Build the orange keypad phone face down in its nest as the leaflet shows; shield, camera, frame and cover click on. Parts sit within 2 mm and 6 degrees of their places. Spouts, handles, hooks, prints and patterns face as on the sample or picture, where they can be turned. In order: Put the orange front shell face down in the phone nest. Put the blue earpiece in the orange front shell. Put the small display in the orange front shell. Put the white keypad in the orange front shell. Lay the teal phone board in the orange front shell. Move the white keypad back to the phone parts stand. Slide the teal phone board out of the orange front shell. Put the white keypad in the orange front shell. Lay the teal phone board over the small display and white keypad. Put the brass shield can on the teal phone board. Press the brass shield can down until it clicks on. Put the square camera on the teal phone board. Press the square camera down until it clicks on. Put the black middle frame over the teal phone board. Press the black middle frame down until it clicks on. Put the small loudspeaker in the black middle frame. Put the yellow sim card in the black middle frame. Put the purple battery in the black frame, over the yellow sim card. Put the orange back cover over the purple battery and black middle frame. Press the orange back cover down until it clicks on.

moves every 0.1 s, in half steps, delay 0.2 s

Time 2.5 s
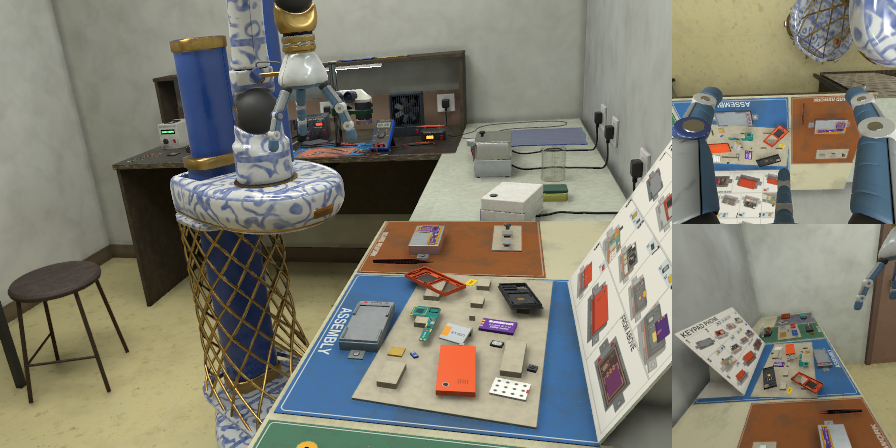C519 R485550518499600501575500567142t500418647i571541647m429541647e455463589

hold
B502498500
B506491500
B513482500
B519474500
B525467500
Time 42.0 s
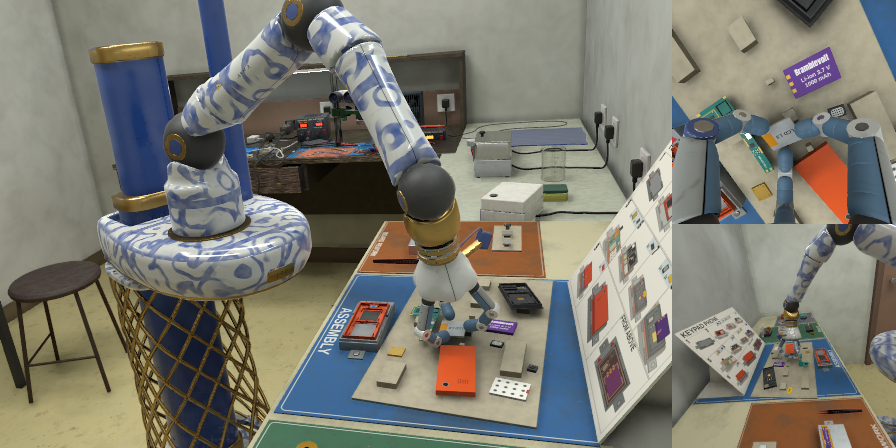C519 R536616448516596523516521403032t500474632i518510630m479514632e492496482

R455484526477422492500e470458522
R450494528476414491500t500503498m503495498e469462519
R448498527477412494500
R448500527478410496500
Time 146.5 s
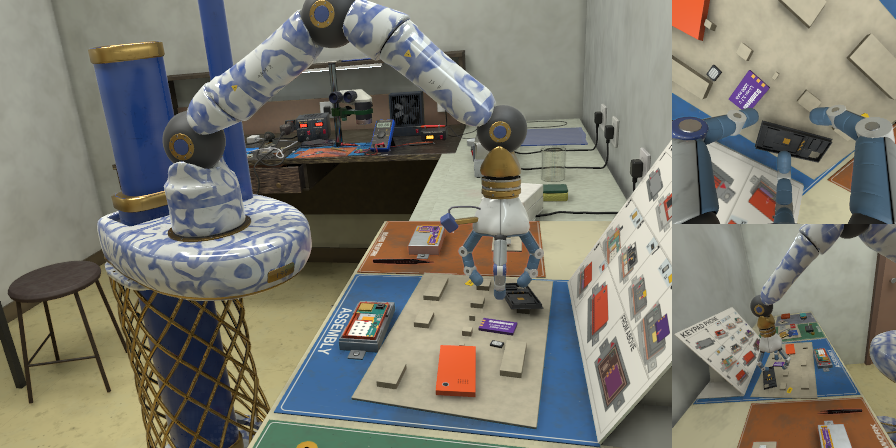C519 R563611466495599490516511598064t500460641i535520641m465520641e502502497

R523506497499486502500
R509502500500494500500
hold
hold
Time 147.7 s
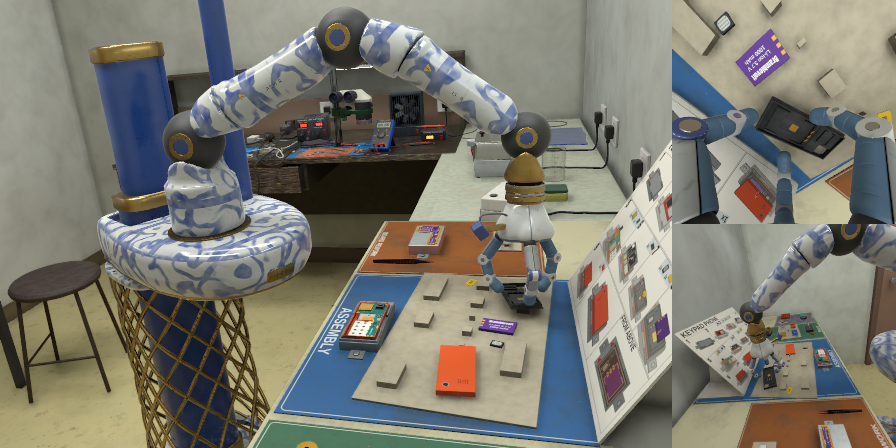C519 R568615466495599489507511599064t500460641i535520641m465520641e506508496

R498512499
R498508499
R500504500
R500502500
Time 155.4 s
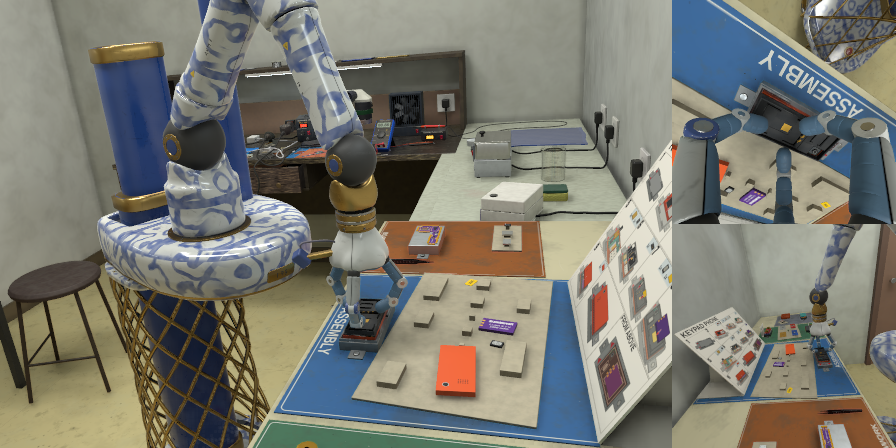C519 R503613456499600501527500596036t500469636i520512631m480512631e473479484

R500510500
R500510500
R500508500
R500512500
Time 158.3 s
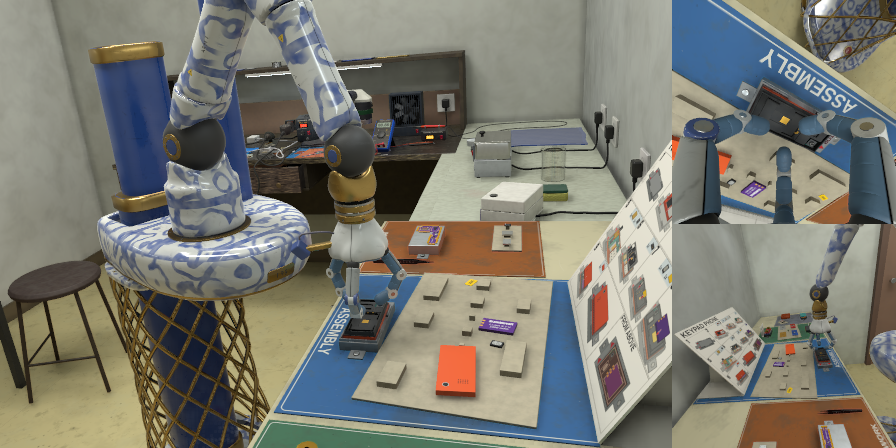C519 R504608456500600501528499596037t500473633i523513633m477513633e471477485

R579492477509514495500
R596496474511516494500
R604500471511518494500
R605504469512518492500
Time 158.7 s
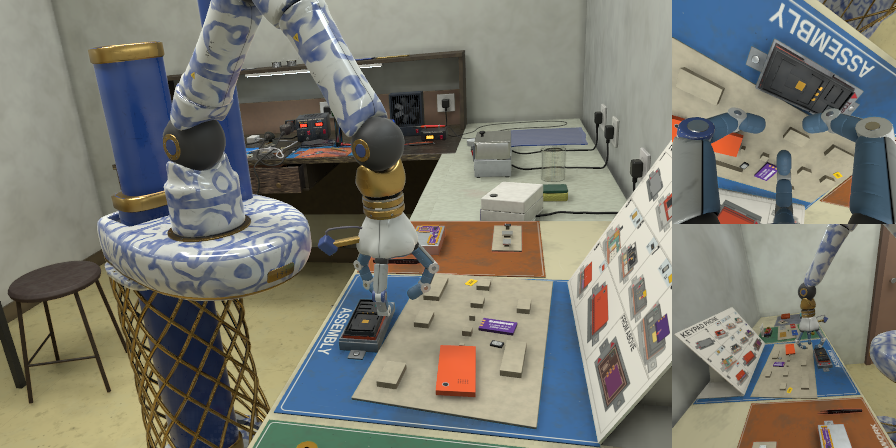C519 R520606451503600508536492593046t500469633i527515633m473516633e476482481

R605512469512518492500
R599526471511516494500
R589536475511514494500e548576472
R564532481509512495500
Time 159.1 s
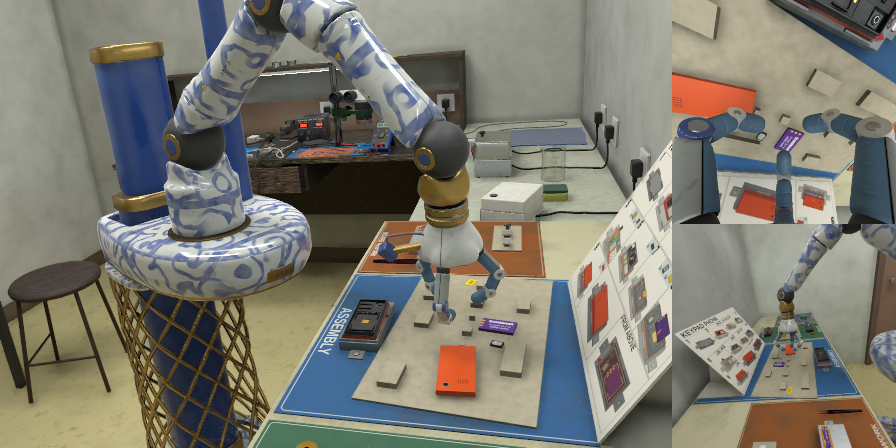C519 R542609445508598516548482586046t500469633i527515633m473516633e486496473

R538524489504508495500
R518512495
hold
hold
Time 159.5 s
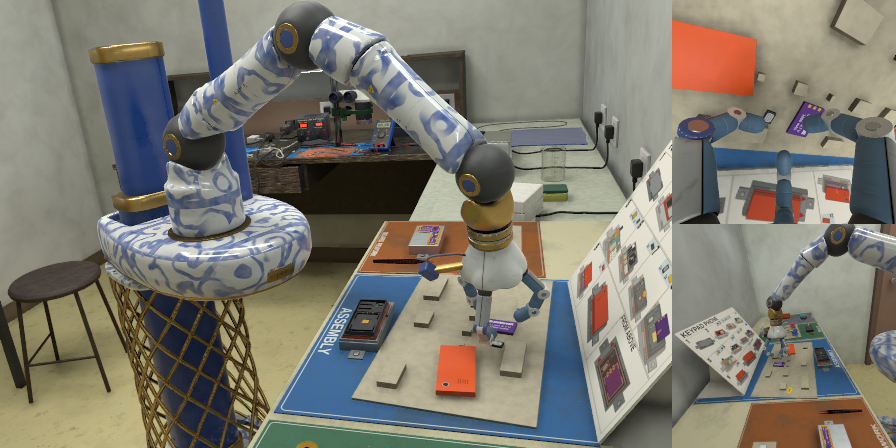C519 R552614442511597520552477582046t500469633i527515633m473516633e492506470

hold
R500506500
R502510501
R502514501
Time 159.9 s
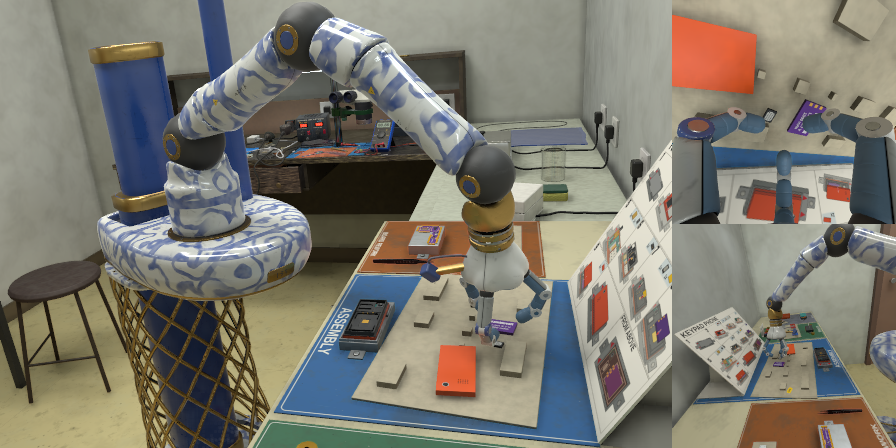C519 R552615443511597520552477582046t500469633i527515633m473516633e492506470

R500514500
R498514499
R500512500
R500508500
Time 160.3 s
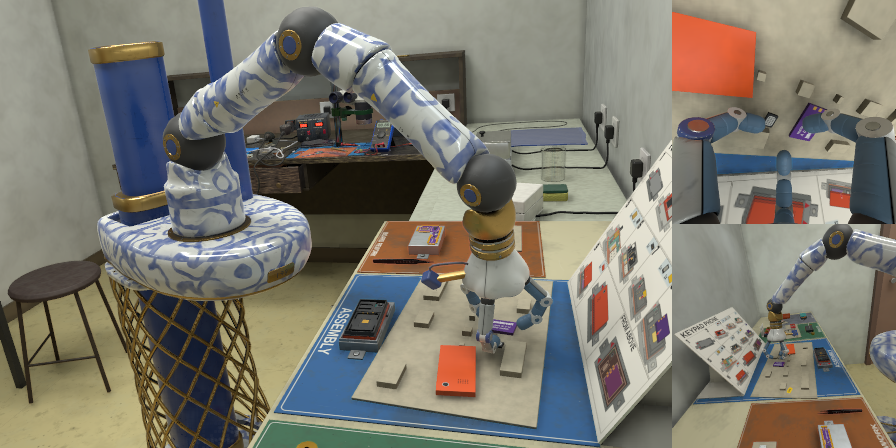C519 R553618442511597520552477582046t500469633i527515633m473516633e492508469

R500506500
R501502503
R504500506
R504500506
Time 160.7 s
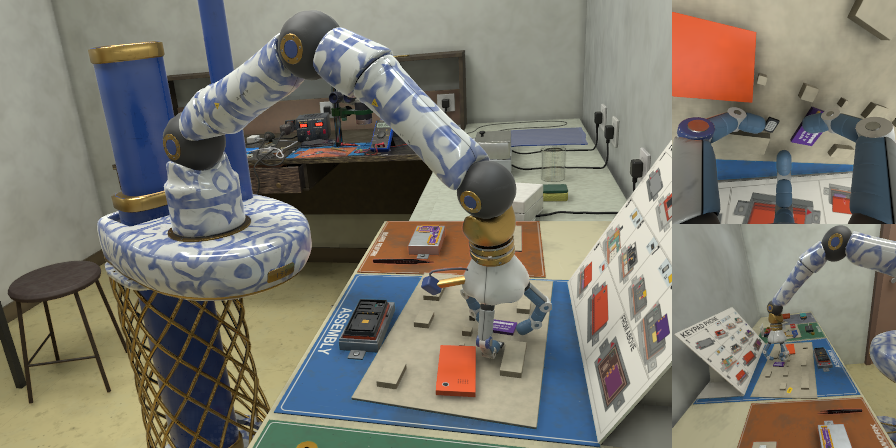C519 R553619443511597520552477582046t500469633i527515633m473516633e493509469

R502498505
R501494503
R500490500
R499482497
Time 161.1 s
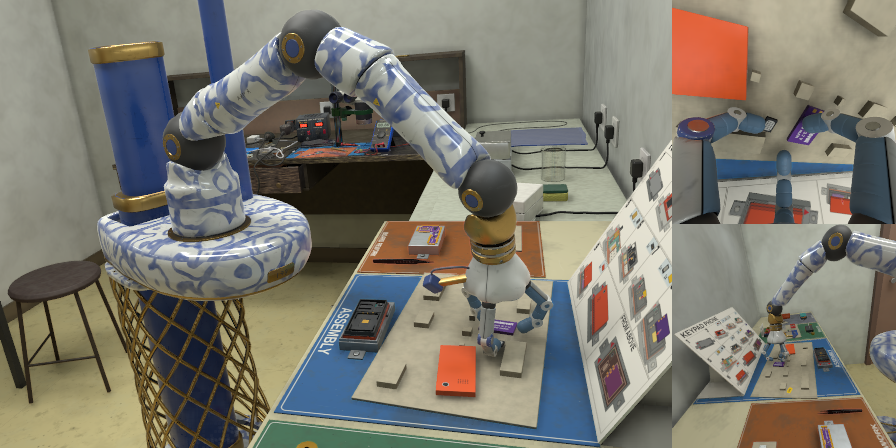C519 R553619444511597520552477582046t500469633i527515633m473516633e493508470

R497476497
R498478499
R500486500
R500494500
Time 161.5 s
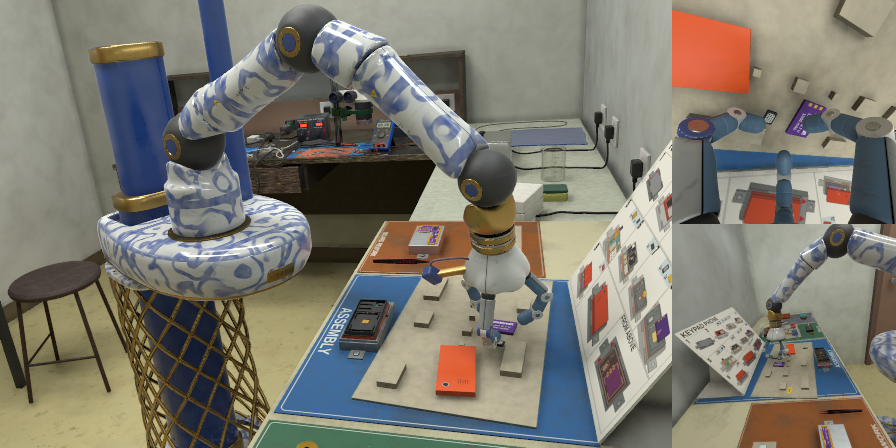C519 R553615443512597520552477582046t500469633i527515633m473516633e492506470

R500498500
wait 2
R500494500t500504500i495497500m505497500
R500488500t500510500i490494500m510494500
R498492499497498501500t500510500i490494500m511494500
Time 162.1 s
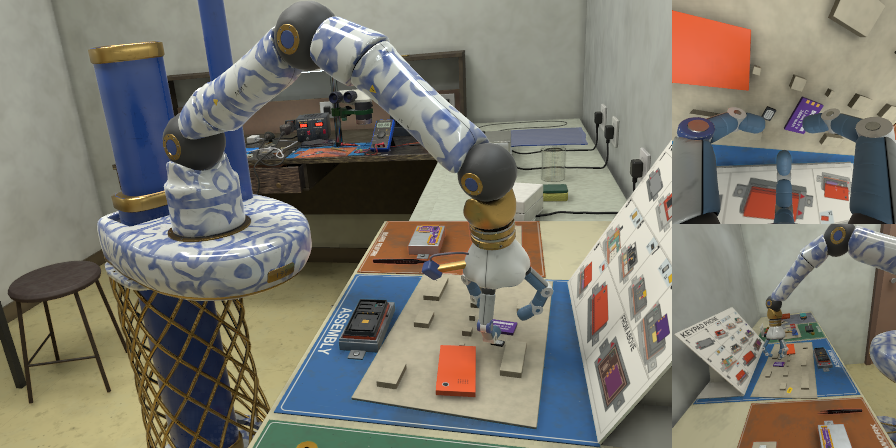C519 R553614443511597520552477582046t500469633i527515633m473516633e492505470

R497496497494496504500t500502499i497499498m502499498
R496498494488494508500t500507496i491495494m508495494
R496500494482492510500t500502500i498499500m502499500
R496508494480492510500
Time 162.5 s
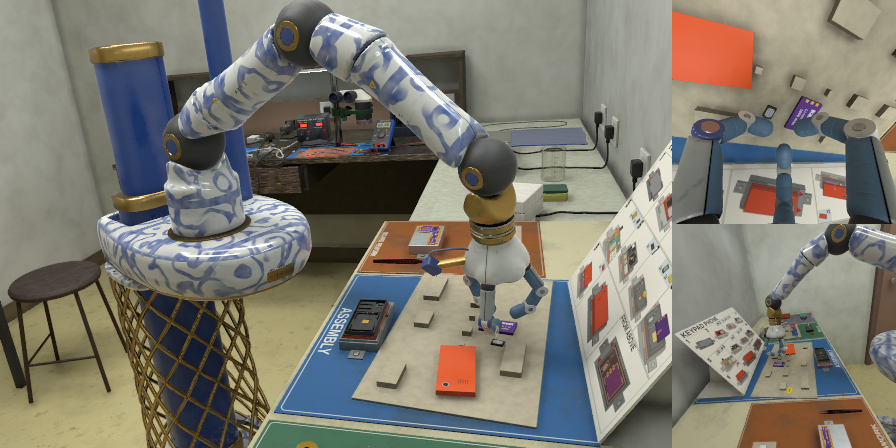C519 R553612443508598515551483585026t500478631i517510631m482510631e492504473

R496516494482492510500t500498502i501501502m498501502
R496518494488494508500t500505497i492495495m508495495
R497514497491496505500t500501500i500500501m500500501
Rt500503499i497498499m504498499
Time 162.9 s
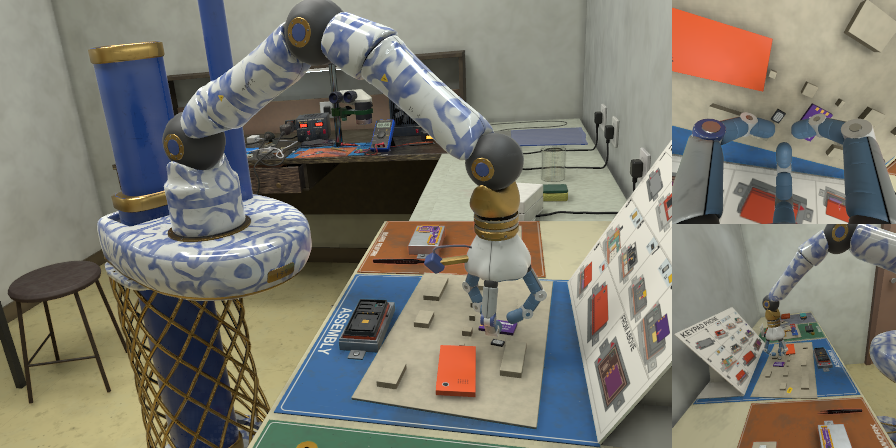C519 R551615441501600503546497589019t500481632i514508631m485509631e496505477

R500502500497500501500t500499502i504503503m497502503
hold
hold
R498504499
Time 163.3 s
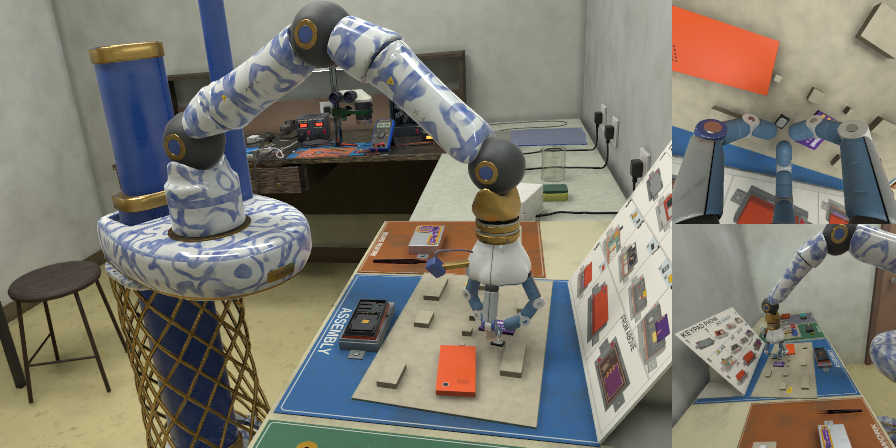C519 R551616441500600501546499589017t500482632i514508632m486508632e497505479

R498510499i501500500
R500514500
R500514500
R500514500
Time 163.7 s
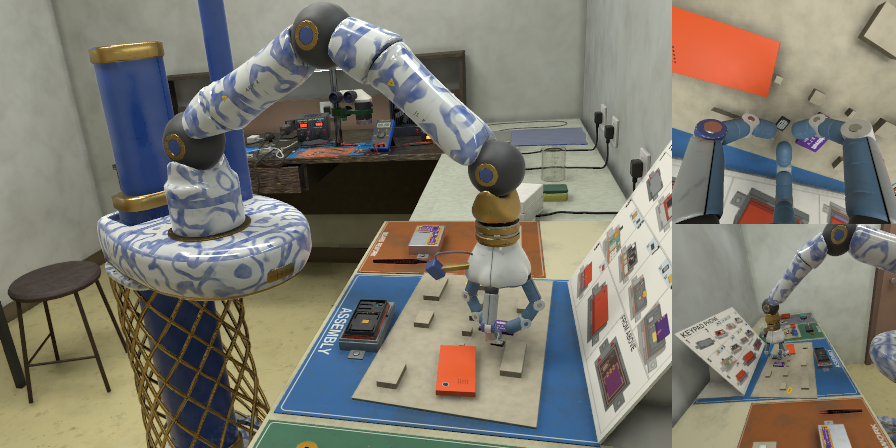C519 R551618440500600501546499589019t500482632i515509632m485509632e498507478

R500512500
R500508500
R499506502
hold
